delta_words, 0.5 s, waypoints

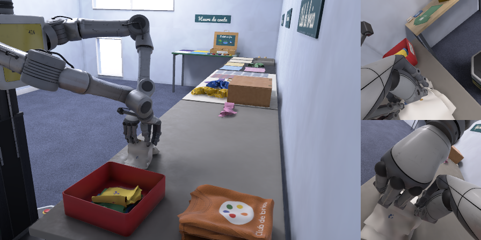R -116 496 1132, 1 100 1, 35 -1 94, 0, tips 17 40 134, 25 53 135, 7 56 136, -12 52 131. L -197 496 1155, 0 100 -1, 35 1 94, 0, tips 17 -41 134, 27 -54 135, 6 -56 136, -12 -52 131. Base. Camera 586, 1 33 94, 100 -3 0

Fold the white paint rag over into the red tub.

R right 2 up 47 near 3 tipaway 0t504533485i495481491m499489495r500500500 L right 2 up 48 near 3 tipaway 0t504469485i494516492m500511494r500501500 B500500500
